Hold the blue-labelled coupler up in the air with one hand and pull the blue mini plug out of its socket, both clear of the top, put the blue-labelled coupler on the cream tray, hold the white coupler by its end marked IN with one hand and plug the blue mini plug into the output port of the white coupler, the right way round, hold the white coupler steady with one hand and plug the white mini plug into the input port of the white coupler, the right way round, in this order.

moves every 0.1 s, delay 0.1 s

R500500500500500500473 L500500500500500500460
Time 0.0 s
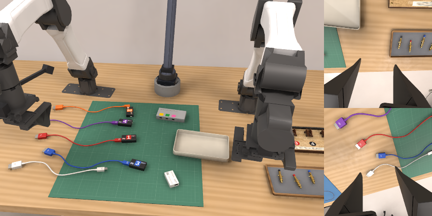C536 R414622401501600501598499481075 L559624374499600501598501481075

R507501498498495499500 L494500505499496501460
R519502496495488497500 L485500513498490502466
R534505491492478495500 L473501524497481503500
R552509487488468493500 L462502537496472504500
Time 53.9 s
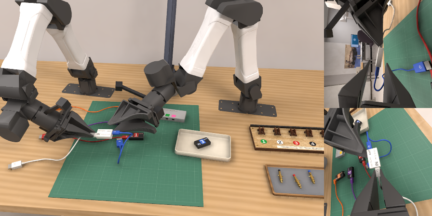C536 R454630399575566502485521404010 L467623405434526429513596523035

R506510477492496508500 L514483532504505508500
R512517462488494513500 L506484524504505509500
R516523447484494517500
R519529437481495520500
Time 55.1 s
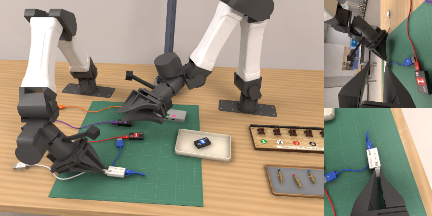C536 R463646379558581490490495401010 L471620412430525433509596526035

R500518501
hold
R500515502
hold
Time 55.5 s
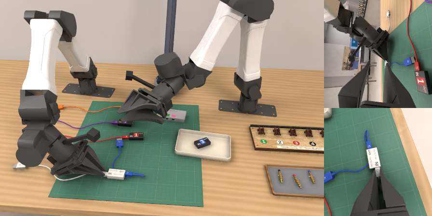C536 R463646378558581489490494401010 L471620412430525433509596526035

hold
R502493495499500502500
R504477488498500502500
R508482480499500502500
R513493472501500502500
R514504468500500501500
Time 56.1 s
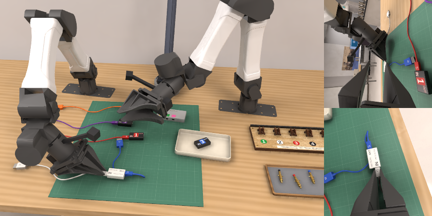C536 R464642375557581488490492401010 L471620412430525433509596526035

R512521474501500501500
R508535490505501501500
R504537503507501501500
R502527504
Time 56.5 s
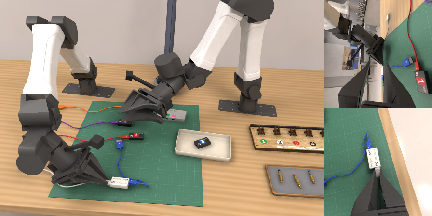C536 R467647370557581489490494401010 L471620412430525433509596526035

R501519503
hold
R501517505
hold
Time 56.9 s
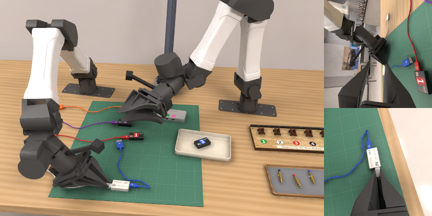C536 R467647370558581488490493401010 L471620412430525433509596526035

hold
R500517505504500502518
hold
hold
hold
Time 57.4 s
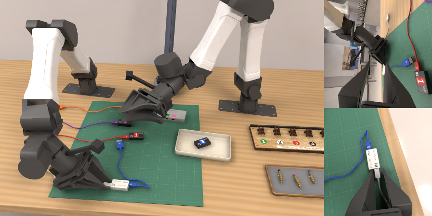C536 R467648370558581489490493401028 L471620412430525433509596526035

R498502502501500501500
R494478497498500499500
R489460496496500498500
R484445497
R481433498
R479426498
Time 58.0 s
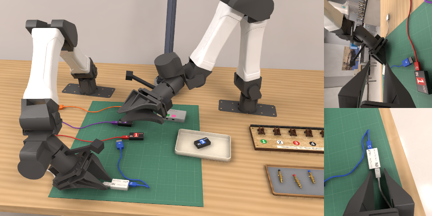C536 R465645370558581489490494401028 L471620412430525433509596526035

R482429502
R486441506
R491456509
hold
